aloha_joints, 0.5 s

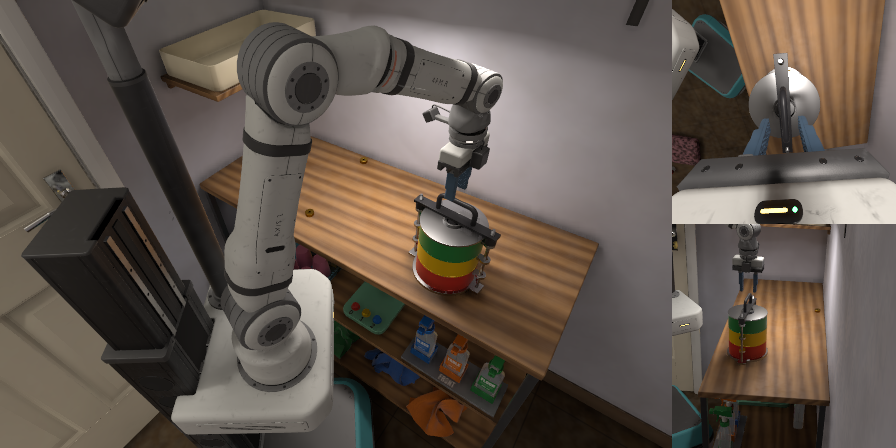R joints -34 13 103 0 64 -103, 454 261 275, 0 0 -100, 68 73 0, 40. Torso joints 433. Base. Camera 236 -379 810, -5 72 -70, 100 0 -7
[-0.586, 0.218, 1.805, 0.000, 1.119, -1.802, 0.36, 0.433, 0.000, 0.000, 0.000]

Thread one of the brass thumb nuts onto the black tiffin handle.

[-0.818, 0.180, 1.914, 0.007, 1.046, -1.709, 0.36, 0.433, 0.000, 0.000, 0.000]
